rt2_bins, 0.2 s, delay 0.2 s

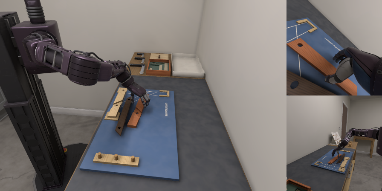R 471 -231 914, 0 0 -100, 90 -43 0, 53, tips 12 6 105, 17 72 105, 4 72 105, -10 72 102, -23 75 92. Base. Camera 313 -948 1406, 20 83 -52, 97 -23 1

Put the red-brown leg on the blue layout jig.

0 128 128 128 128 128 128 86 128 128 128 128 128 128 128 128 128 128 128 128 128 128 128 128 128 128
